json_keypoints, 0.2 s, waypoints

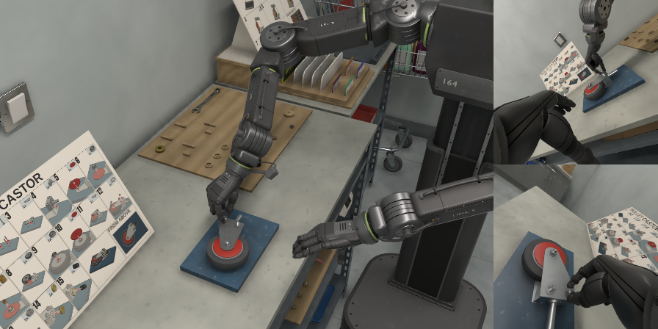R 555 -429 70, 0 0 -100, 93 -35 0, 0, tips 9 30 105, 19 48 106, 6 38 58, -8 34 53, -18 33 48. L 588 -168 117, 12 -27 -96, -41 87 -29, 81, tips 13 10 103, 18 -89 104, 3 -90 105, -11 -90 102, -24 -88 86. Base. Camera 1316 101 938, -68 -41 -61, -52 85 0
{"right": {"points": [555.0, -428.6, 190.2, 545.9, -425.2, 70.2, 564.6, -432.3, 70.2], "thumb": [8.7, 30.3, 105.5], "index": [19.0, 47.9, 106.3], "middle": [5.8, 37.9, 58.0], "ring": [-8.4, 34.3, 53.0], "little": [-18.4, 33.4, 47.9]}, "left": {"points": [573.7, -135.9, 231.4, 568.0, -124.2, 101.9, 608.8, -211.3, 131.3], "thumb": [12.6, 10.4, 103.3], "index": [17.7, -89.1, 104.2], "middle": [3.3, -89.6, 105.2], "ring": [-10.5, -90.1, 102.1], "little": [-23.7, -87.9, 85.7]}, "base": [0.0, 0.0, 0.000]}

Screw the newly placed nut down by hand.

{"right": {"points": [555.3, -428.4, 189.6, 546.1, -425.0, 69.6, 564.8, -432.1, 69.6], "thumb": [17.8, 42.7, 102.2], "index": [17.0, 35.9, 101.3], "middle": [5.8, 37.8, 57.3], "ring": [-8.4, 34.4, 53.0], "little": [-18.2, 33.4, 47.9]}, "left": {"points": [573.7, -135.9, 231.3, 568.0, -124.2, 101.8, 608.9, -211.3, 131.2]}}
